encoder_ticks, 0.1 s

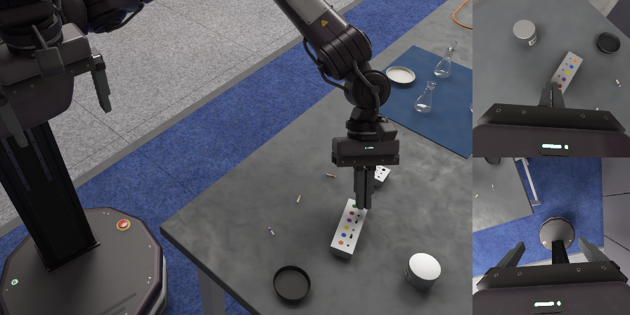R joints 148 3 -102 89 -84 58 173, 372 51 294, 0 0 -100, 0 -100 0, 110. L joints -45 120 15 79 -20 33 89, 606 468 41, 48 -31 -82, -54 -84 0, 3. Torso joints 639. Camera 896 -31 715, -56 40 -72, 58 81 0
3732,2079,884,3059,1093,2708,4013,110,1538,3411,2216,2943,1818,2428,3063,3,639

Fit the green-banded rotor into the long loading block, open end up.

3732,2079,884,3058,1094,2708,4013,110,1531,3410,2219,2943,1822,2426,3064,0,639
